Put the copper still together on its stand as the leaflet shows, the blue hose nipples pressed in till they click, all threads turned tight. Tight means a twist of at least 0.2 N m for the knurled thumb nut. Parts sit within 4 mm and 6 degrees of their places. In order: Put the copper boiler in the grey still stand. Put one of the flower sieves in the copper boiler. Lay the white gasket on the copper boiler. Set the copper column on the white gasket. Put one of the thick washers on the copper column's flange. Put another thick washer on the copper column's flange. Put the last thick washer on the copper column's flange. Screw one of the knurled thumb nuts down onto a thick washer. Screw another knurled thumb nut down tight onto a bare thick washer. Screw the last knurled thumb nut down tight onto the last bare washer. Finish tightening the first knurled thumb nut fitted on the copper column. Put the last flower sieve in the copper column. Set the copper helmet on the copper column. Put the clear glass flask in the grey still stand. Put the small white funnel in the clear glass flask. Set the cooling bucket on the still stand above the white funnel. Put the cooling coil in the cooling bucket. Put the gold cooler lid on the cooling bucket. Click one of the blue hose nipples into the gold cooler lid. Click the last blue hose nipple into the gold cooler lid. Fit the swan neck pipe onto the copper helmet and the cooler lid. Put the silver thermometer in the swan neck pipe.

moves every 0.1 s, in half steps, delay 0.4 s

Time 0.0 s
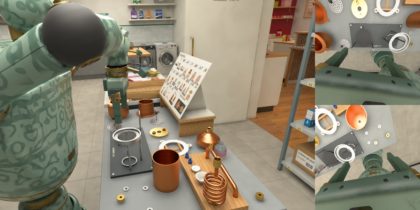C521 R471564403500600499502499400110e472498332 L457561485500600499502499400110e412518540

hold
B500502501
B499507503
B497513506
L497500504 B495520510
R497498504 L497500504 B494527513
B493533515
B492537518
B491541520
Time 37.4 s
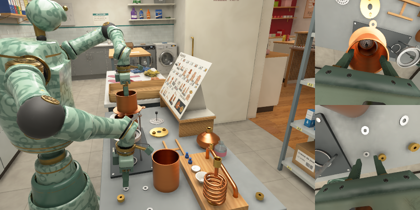C521 R467631400491600497522499403036e439540350 L457580494499600499524499403077e431500556

L468502495500502500500
L470506495
L482508497
L490510498
L496512499
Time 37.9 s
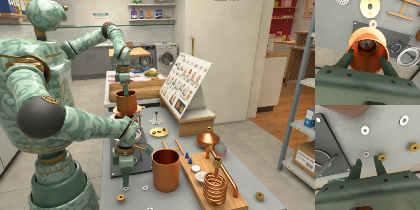C521 R467631400491600497522499403036e439540350 L456580493499600499523499403077e431500556

L498518500
L498522500
L500524500
L498520500
L498510500
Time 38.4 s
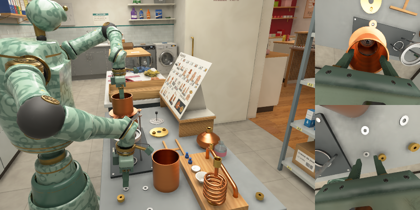C521 R467631400491600497522499403036e439540350 L452583493499600499523499403076e431501556

hold
L498500502500500500500
hold
hold
R498518502 L498498500500500500490
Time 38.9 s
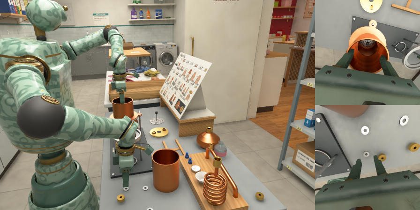C521 R467631400491600497522499403036e439540350 L452589492499600499523500403076e433504555

R495538503 L498498500500500500490
R495548503502500502500
R495542503e516512515 L500494500
R498524502 L500480500
R500506500500500498464 L500460502
L503442507
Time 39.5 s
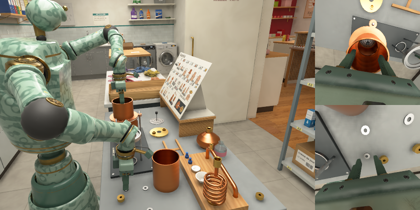C521 R467636401490599497523499403036e440542351 L452589492499600499523500403066e433504555

L511434516500502500500
L528442537500506498500
L542456560501508496490
L555474579501510494500
L564494588501510494494
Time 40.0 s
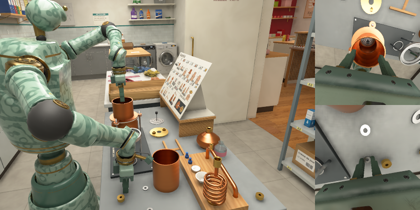C521 R467641401490599498522500402020e442543353 L452580493499600499522499403066e430500556

L564522588501510494500
L561544584501510492494
L554562576501510492500
L551572572501510494496
L549578567501508494500
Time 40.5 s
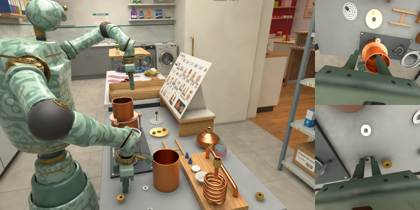C521 R467641401490599498522500403019e442543353 L466572511504600499514498401050e424499568

L549580567501508494500
L548582565501508492500
L546580563501508492500
L543580558501508494500
L541576554501508494500
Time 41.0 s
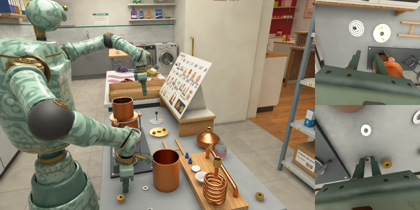C521 R467641401490599498522500403019e442543353 L480590530509600499506498400040e424515577

L533560542501506494500
L523540528501504494500
L510520512
hold
L500500500
